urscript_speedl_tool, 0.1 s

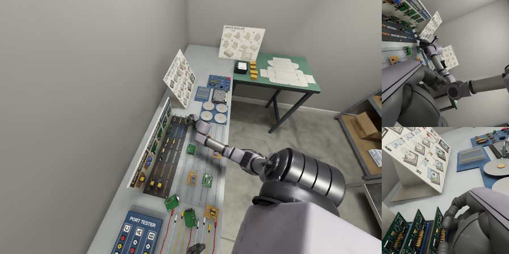R -36 776 550, -75 64 18, 36 16 92, 11, tips 15 28 109, 22 62 110, 5 45 63, -12 43 56, -28 39 51. L 51 570 -165, 92 -22 32, 28 -19 -94, 96, tips 15 12 123, 26 -105 124, 5 -106 125, -16 -106 122, -40 -102 103. Base. Head -57 57. Camera 805, 0 84 54, 100 0 0

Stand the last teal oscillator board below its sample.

speedl(in_tool([0.000, 0.000, 0.000, 0.00, 0.00, 0.00]), a=5) # right
rq_move(223) # right
set_thumb([0.000, 0.000, 0.000]) # right
set_index([0.000, 0.000, 0.000]) # right
set_middle([0.000, 0.000, 0.000]) # right
set_ring([0.000, 0.000, 0.000]) # right
set_little([0.000, 0.000, 0.000]) # right
speedl(in_tool([0.000, 0.000, 0.000, 0.00, 0.00, 0.00]), a=5) # left
rq_move(0) # left
set_thumb([0.000, 0.000, 0.000]) # left
set_index([0.000, 0.000, 0.000]) # left
set_middle([0.000, 0.000, 0.000]) # left
set_ring([0.000, 0.000, 0.000]) # left
set_little([0.000, 0.000, 0.000]) # left
set_base([0.000, 0.000, 0.00])
set_head([0.00, 0.00])
